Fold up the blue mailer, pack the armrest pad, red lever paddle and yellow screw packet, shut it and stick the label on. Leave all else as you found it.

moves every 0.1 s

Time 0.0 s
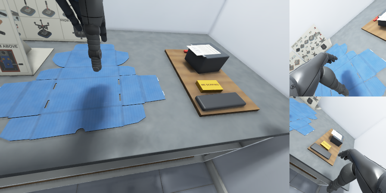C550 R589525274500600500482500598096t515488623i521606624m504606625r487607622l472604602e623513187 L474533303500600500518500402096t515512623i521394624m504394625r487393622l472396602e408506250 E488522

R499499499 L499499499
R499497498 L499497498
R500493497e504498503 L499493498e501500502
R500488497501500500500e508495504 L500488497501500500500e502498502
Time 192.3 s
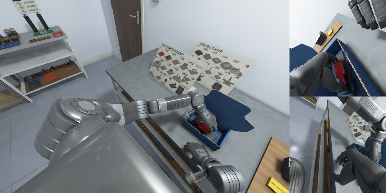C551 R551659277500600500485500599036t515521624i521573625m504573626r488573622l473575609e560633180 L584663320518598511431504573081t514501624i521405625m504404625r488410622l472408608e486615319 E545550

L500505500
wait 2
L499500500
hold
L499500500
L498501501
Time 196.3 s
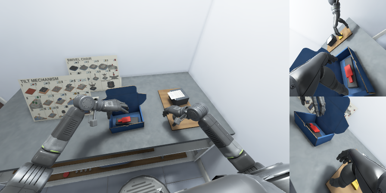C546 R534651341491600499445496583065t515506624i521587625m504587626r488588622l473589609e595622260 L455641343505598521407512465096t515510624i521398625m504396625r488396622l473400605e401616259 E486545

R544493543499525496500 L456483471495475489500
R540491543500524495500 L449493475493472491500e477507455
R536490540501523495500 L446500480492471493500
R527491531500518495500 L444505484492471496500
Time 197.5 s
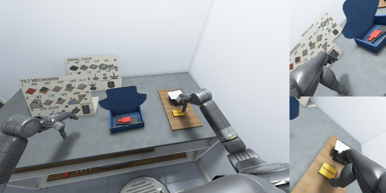C546 R557646365500600500488500599065t515506624i521587625m504587626r488588622l473589609e592621272 L395636320500600500497500400096t515510624i521398625m504396625r488395622l473400605e382614223 E486545

L497499499499498501500
hold
hold
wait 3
R499499499 L501499500
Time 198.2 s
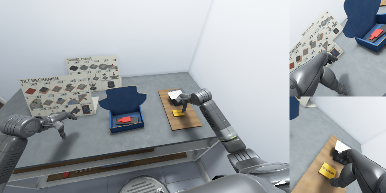C546 R557646364500600500488500599065t515506624i521587625m504587626r488588622l473589609e592621272 L395636320500600500498500400096t515510624i521398625m504396625r488395622l473400605e381614223 E486545

hold
hold
hold
R500506502
R500514504
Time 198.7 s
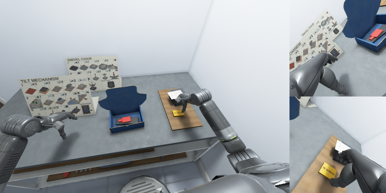C546 R557647365500600500488500599065t515506624i521587625m504587626r488588622l473589609e592621272 L395636320500600500498500400096t515510624i521398625m504396625r488395622l473400605e381614223 E486545

R500523505500501500500
R500528505
R500529503
R500527501
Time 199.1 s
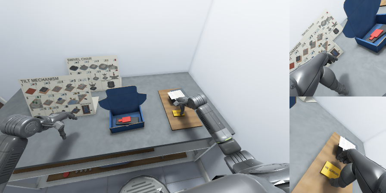C546 R557658366500600500489500599065t515506624i521587625m504587626r488588622l473589609e589623271 L395636320500600500498500400096t515510624i521398625m504396625r488395622l473400605e381614223 E486545

R500523500
R500518500
R500511500
R500507499
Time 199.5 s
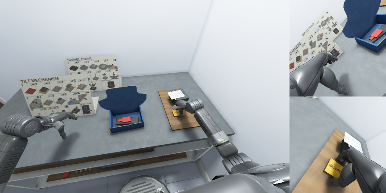C546 R557666367500600500489500599065t515506624i521587625m504587626r488588622l473589609e587625269 L395636320500600500498500400096t515510624i521398625m504396625r488395622l473400605e381614223 E486545

R500503500
hold
hold
hold
Rt500505500i500495500m500495500r500495500l500497500
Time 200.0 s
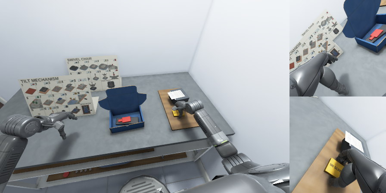C546 R557667367500600500489500599065t515507624i521587625m504587626r488587622l473589609e587625269 L395636320500600500498500400096t515510624i521398625m504396625r488395622l473400605e381614223 E486545

Rl500497500
Ri500495500m500495500r500495500l499498500
Rt500504500i500495500m500495500r500495500l499501499
Rt500504500i500495500m500494500r500495500l499503498
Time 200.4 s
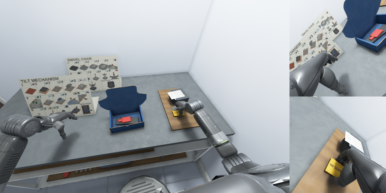C546 R557667367500600500489500599053t515512624i521580625m504580626r488581622l473582611e587625269 L395636320500600500498500400096t515510624i521398625m504396625r488395622l473400605e381614223 E486545

Rt500504500i500495500m500494500r500495500
Rt500504500i500495500m500494500r500495500l499508498
Rt500499500i500495500m500494500r500495500
Rt500504500i500499500m500499499r500495500
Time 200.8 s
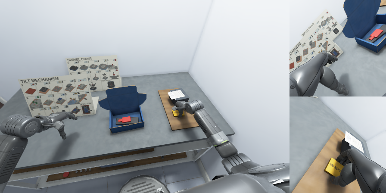C546 R557667367500600500489500599047t515512625i521575625m504574626r488575622l473589609e587625269 L395636320500600500498500400096t515510624i521398625m504396625r488395622l473400605e381614223 E486545

Rt501511499i500498500m500499499r500496500
Rt501517498i500496499m500499499r500498500
Ri500495499
Rt500516498i500492499m500495499r500497499
Ri500491499
Rt499515498
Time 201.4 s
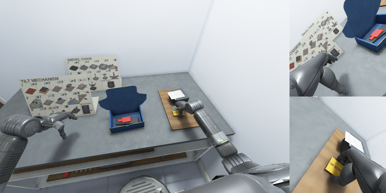C546 R557667367500600500489500599045t516515625i521576625m504575625r487574622l472590609e587625269 L395636320500600500498500400096t515510624i521398625m504396625r488395622l473400605e381614223 E486545

hold
hold
R500498499
R500492499
R500484500
